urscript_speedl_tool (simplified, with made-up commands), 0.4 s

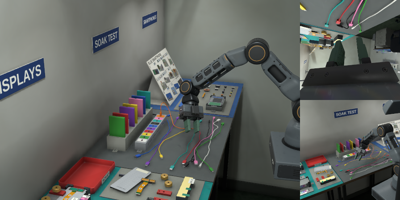R 183 692 1553, 3 76 -65, 94 20 27, 30. Base. Camera 802, 0 34 94, 100 0 0

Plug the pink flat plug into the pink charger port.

speedl(in_tool([-0.049, -0.005, 0.217, 0.18, -0.70, 0.71]), a=5)
rq_move(173)
set_base([0.000, 0.000, 0.000])
